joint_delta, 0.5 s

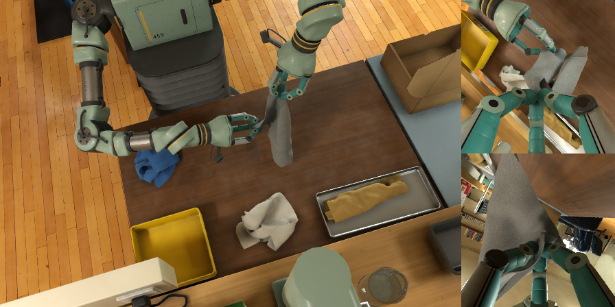R joints 66 18 -66 96 112 -49 -109, 485 164 962, -3 95 -32, -100 -3 1, 0, tips 0 -7 148, 4 6 148, -6 6 148. L joints 125 44 -96 83 162 -115 62, 508 223 1148, 8 -33 -94, -93 32 -19, 2, tips 0 7 145, 7 -6 145, -7 -7 146. Torso joints 280. Base. Camera 1003 17 1953, -42 5 -91, 27 96 -7

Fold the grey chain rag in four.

R612559426590398490730533t500525484i470479473m528481475 L494489508485500492476499t500489493i496505497m505506496 B500500500
